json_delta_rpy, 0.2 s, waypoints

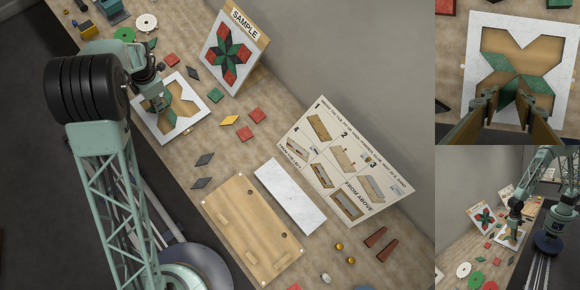R 653 -392 65, 0 0 -100, -100 2 0, 37. Base. Camera 23 -239 1272, 27 -19 -94, -61 -79 -1

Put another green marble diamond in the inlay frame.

{"arm": {"position": {"x": 0.0, "y": 0.0, "z": -6.0}, "rotation": {"roll": -0.1, "pitch": -0.1, "yaw": 0.0}, "grip": 0.16}, "base": {"forward": 0.1, "left": 0.1, "turn_left": 0.0}}
